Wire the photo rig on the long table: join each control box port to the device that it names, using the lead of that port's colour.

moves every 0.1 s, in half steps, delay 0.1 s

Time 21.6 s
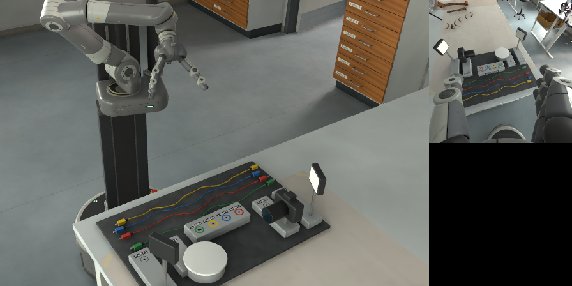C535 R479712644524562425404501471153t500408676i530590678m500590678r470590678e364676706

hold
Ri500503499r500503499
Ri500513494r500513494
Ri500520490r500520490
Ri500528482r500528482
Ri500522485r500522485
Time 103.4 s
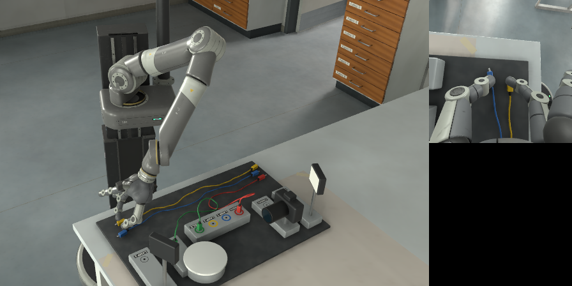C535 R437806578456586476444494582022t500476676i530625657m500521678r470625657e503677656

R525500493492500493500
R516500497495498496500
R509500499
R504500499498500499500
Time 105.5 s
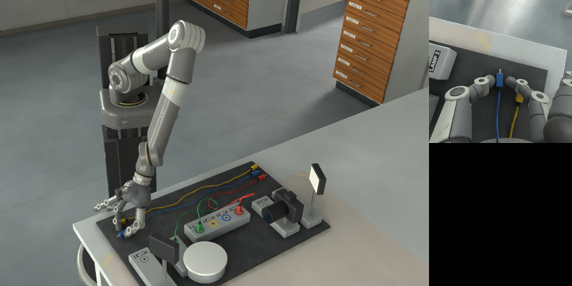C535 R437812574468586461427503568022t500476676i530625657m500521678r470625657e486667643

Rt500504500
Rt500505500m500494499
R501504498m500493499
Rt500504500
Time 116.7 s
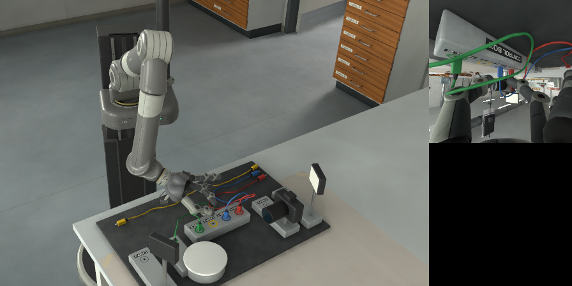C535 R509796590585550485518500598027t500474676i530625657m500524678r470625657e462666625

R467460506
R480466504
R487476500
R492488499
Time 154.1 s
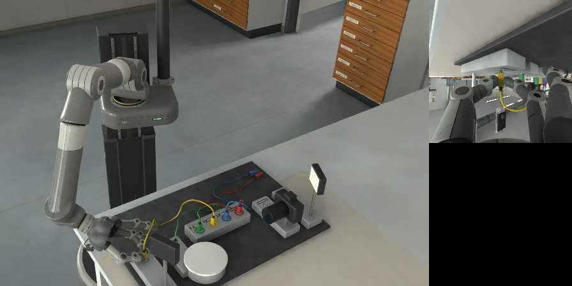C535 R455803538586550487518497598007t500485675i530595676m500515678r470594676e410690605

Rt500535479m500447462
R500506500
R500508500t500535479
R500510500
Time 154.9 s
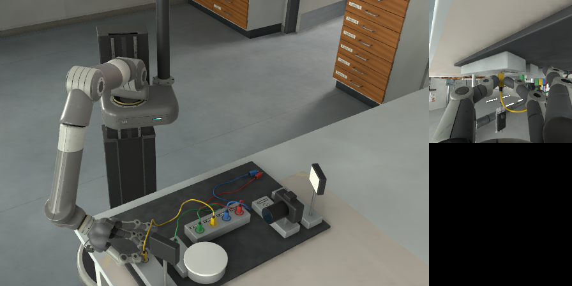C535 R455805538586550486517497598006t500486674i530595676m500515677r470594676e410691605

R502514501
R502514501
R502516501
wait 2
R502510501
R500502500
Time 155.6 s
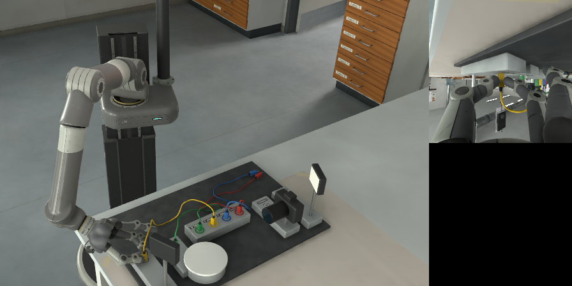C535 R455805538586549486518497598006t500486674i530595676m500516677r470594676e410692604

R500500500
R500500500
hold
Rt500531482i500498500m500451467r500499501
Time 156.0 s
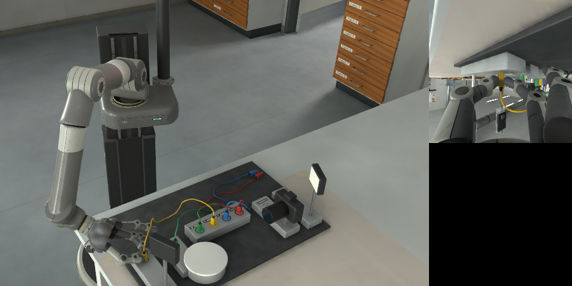C535 R455805538586550487518496598006t500486674i530595676m500515677r470594676e410691605

Rt500527486i500494502m500457474r500494502
Rt500522489i500492503m500463480r500492503
Rt500517493i500495502m500471486r500494502
Rt500516493i500499500m500473487r500499500
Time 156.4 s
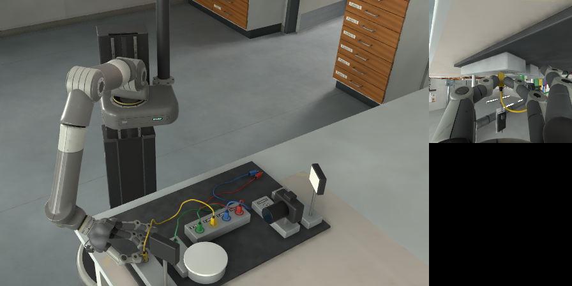C535 R455805538586550487518496598007t500486675i530590678m500516678r470590678e410691605

Rt500512495i500508497m500478490r500508497
Rt500501498i500517492m500493496r500517492
Rt500491501i500527486m500505500r500527486
Rt500489501i500527483m500508500r500527483
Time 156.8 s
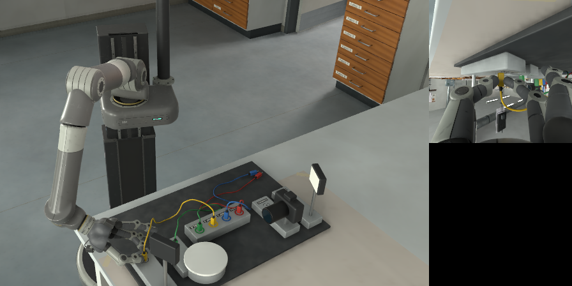C535 R455805538586550486518496598009t500484675i530595676m500516678r470595676e410691605

Rt500489501m500508501
Rt500494501i500511491r500512491
Rt500498500i500506495m500501500
hold
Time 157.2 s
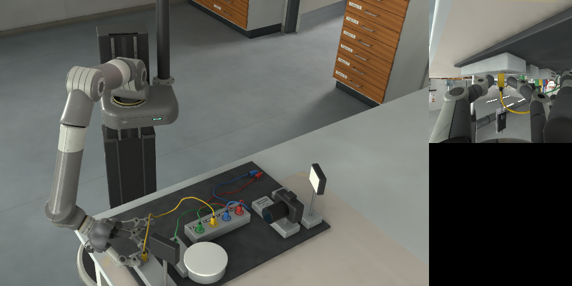C535 R455805538586550486518496598027t500474676i530621660m500524678r470621660e410691605

R493496502
R484492503
R473484504
R464480507
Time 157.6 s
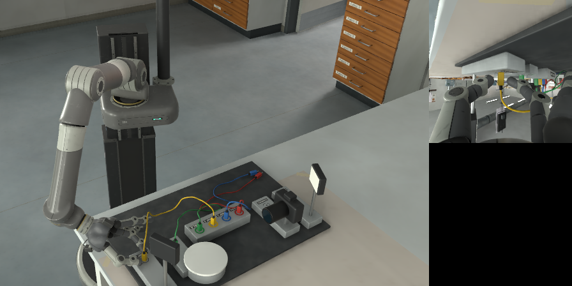C535 R454804538585550486518497598027t500474676i530625657m500524678r470624657e409690605

R453474510
R444470509
R440468510
R442468511
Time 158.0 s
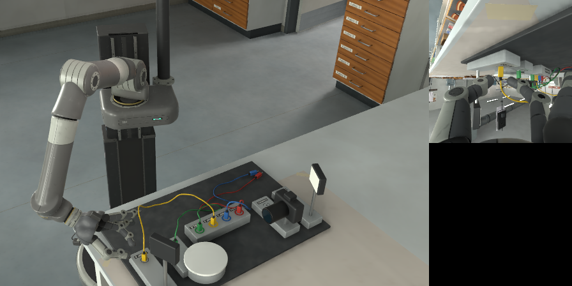C535 R444798540585550486518497598027t500474676i530625657m500524678r470624657e405687608

R443462509
R443458509
R451456507
R465456505
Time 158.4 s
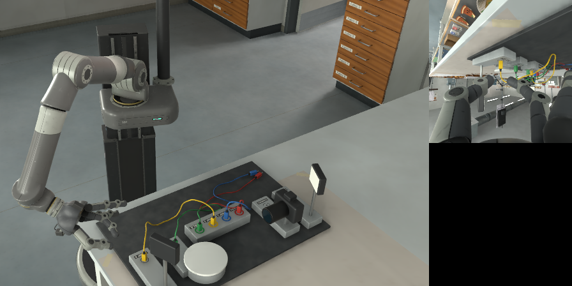C535 R431790542585550486518497598027t500474676i530625657m500524678r470624657e399682612

R480466504
R489478503
R494488500
hold
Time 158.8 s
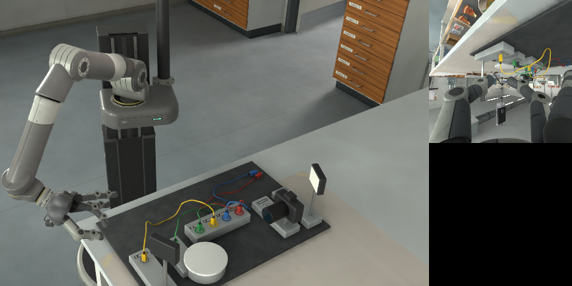C535 R425782543585550486518497598027t500474676i530625657m500524678r470624657e397678615

R500498500
hold
hold
R508486507497496503500t500501500m500499500
R517468514496490507500t500506498i500497503m500490497r500497502
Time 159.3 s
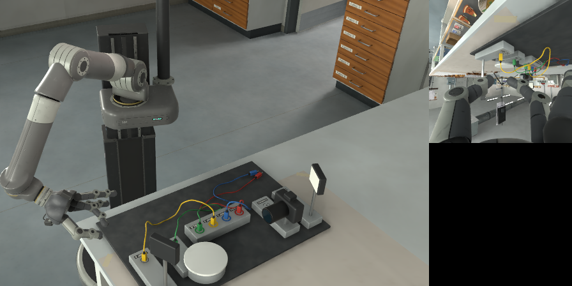C535 R424782543585550486518496598027t500474676i530625657m500524678r470624657e397678615

R529450522494484513500t500503500i500499500m500498500r500501500
R539442529493480517500t500507498i500497502m500490497r500498502
R555448545493478517500t500499500i500501499m500502501r500502499
R569462558493478517500t500499501i500505496m500503501
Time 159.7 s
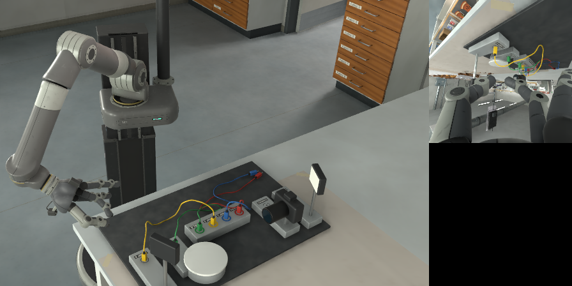C535 R430772548582557493507503600017t500478675i530621660m500518677r470624657e404667620

R576478563496480513500i500505496
R580488564496482511500i500503497m500503501
R580496566497484510500i500501499
R579500568498484508500
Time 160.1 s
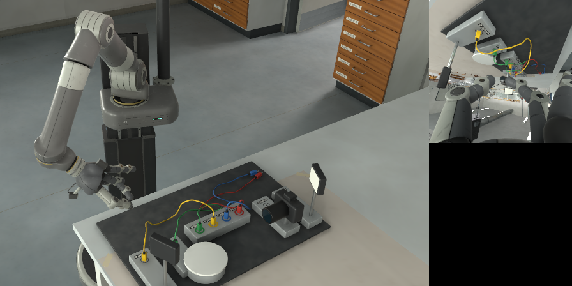C535 R447766561576565502491508599021t500477676i530624658m500521678r470625657e417654629

R579500568498484508500i500503497
R580500566497486510500
R580500566497486510500
R579500568497484510500
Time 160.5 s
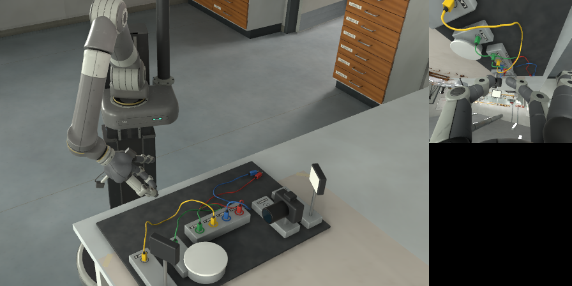C535 R464767577571570508480509598021t500477676i530622659m500521678r470625657e427646638

R579502568497484510500
R580502566498486508500
R580500566498484508500i500504496
R580500566498484508500
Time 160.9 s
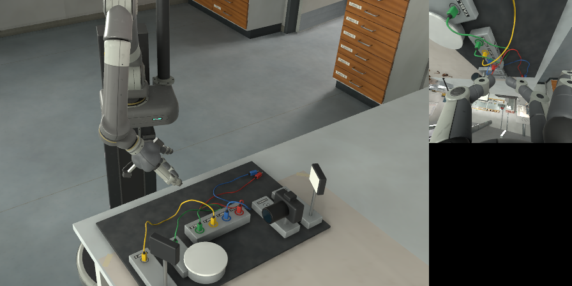C535 R482767592565575514468510594021t500477676i530622659m500521678r470625657e434641648

R580502566498486508500
R579502568498486506500
R579500568498486506500
R577502567500484506500
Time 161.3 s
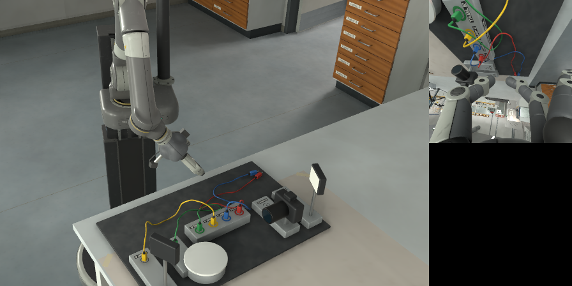C535 R500768607559579519457510590021t500477676i530622659m500521678r470625657e440638655

R580502566500484506500
R580502564498486506500
R580502566499486504500
R579502568499486504500
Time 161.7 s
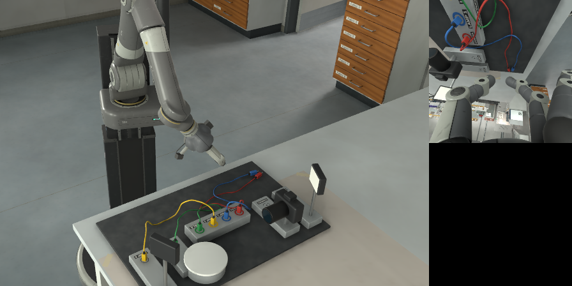C535 R517768622552582525446509584021t500477676i530622659m500521678r470625657e446637660

R580502566498486506500
R578504565498486506500
R576512564499486504500
R571522561501486504500
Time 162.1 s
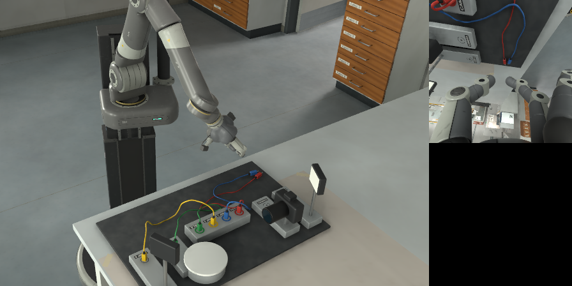C535 R535769637545584529437507577021t500477676i530622659m500521678r470625657e454638662

R561540551501488504500
R550554541499490504500
R536564531499492502500
R525570521500494500500
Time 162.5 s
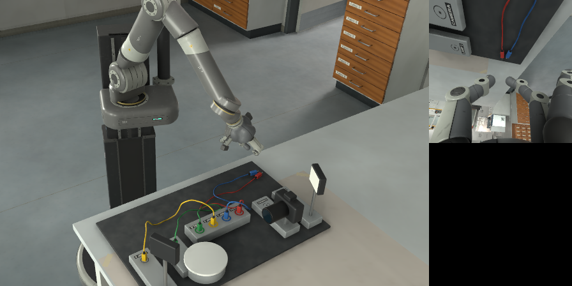C535 R549778649539586533430504571021t500477676i530622659m500521678r470625657e465644659

R517574514500494500500
R513572511500496500500
R511564510500496500500
R508554509
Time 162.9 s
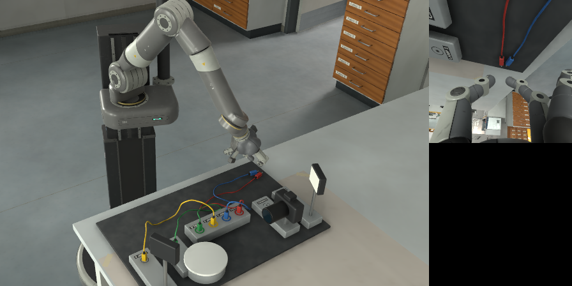C535 R553794653537586535426504567021t500477676i530622659m500521678r470625657e476653651

R506540506497498501500
R505528504
R503518503500500500500
R500512500
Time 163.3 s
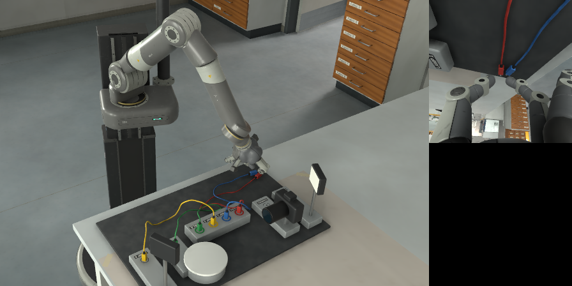C535 R555804655535587535425504566021t500477676i530622659m500521678r470625657e482660647

R500504500
hold
R499500502
Re498502493
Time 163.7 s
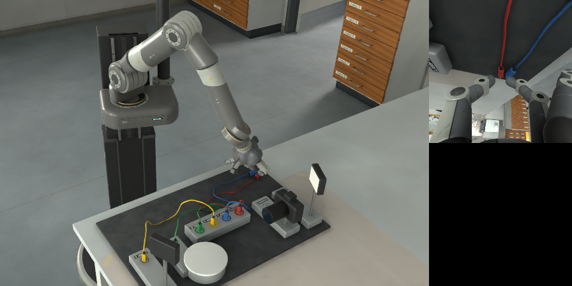C535 R555805655535586536425503566021t500477676i530622659m500521678r470625657e482661646

hold
R501500498
R500500500
R496500505503508503500
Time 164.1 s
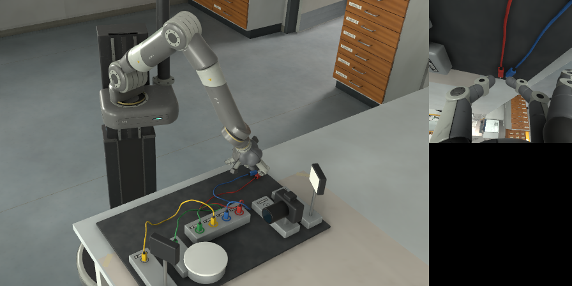C535 R555805655535586536425503566021t500477676i530622659m500521678r470625657e482661645

R491500510507518504500
R486502517508524507500
R483502520510530507500
R483502520512534508500
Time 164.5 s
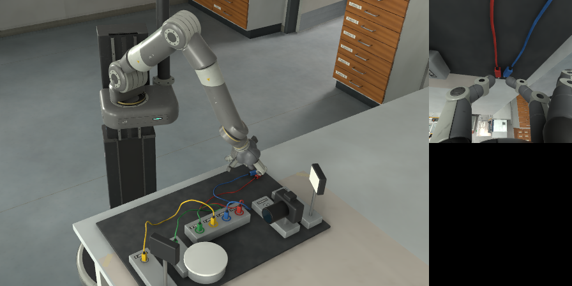C535 R554806657536586535433498574021t500477676i530622659m500521678r470625657e481660646

R484502518511532510500
R487508515508524507500
R492514512507516504500
R496514505
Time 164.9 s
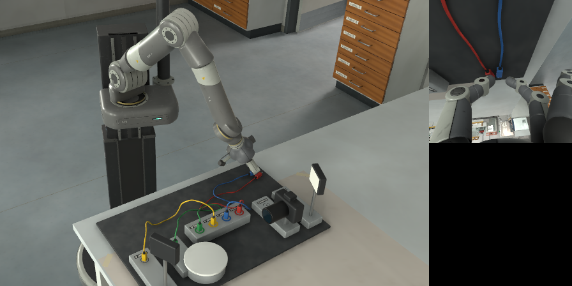C535 R550807661539586533453488587021t500477676i530622659m500521678r470625657e479659645

R497510501
R500506500
hold
R499502502
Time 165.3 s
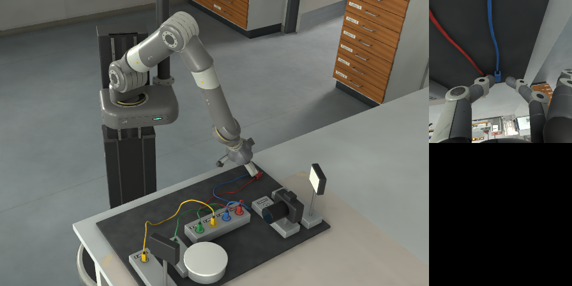C535 R550809662539586533456486589021t500477676i530622659m500521678r470625657e480661643

R499502504
R496500507t500499500
R494500513
R490500518
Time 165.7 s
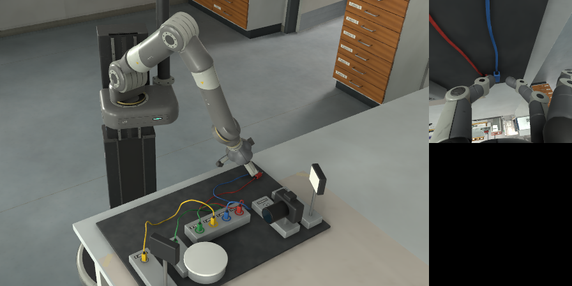C535 R549809663539586533456486588021t500477676i530622659m500521678r470625657e480661643

R489500520
R490500518
R491500514
R498492508
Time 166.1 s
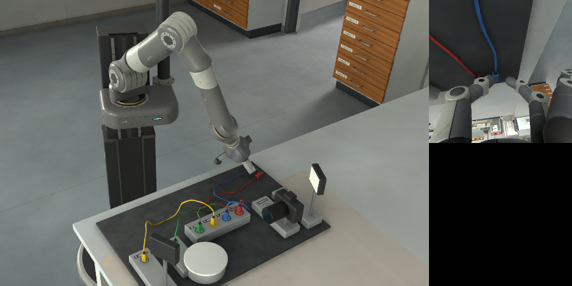C535 R547809667539586533456486589022t500476676i530622659m500521678r470625657e478661642

R503486499
R509484486497490497500t500501500
R514486477493480496500
R516492469491476495500
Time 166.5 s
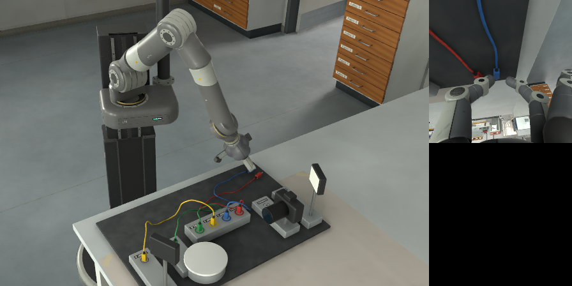C535 R548807666539586534453487587022t500476676i530622659m500521678r470625657e478659644

R519496468490472493500
R521498469490472493500
R521498469490472493500
R516498476492478493500
